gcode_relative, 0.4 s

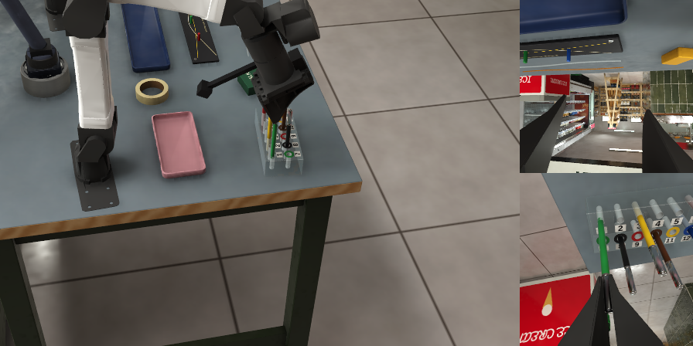R 391 -379 140, 42 -1 -91, 6 100 1, 7. L 284 317 102, 82 -22 -53, 36 92 17, 75. Camera 21 -1374 1025, 24 68 -70, 96 -29 5

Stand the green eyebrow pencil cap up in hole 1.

T1 G91 G1 X0.1 Y0.1 Z-10.2 A0.0 B0.0 C0.0 S0.0
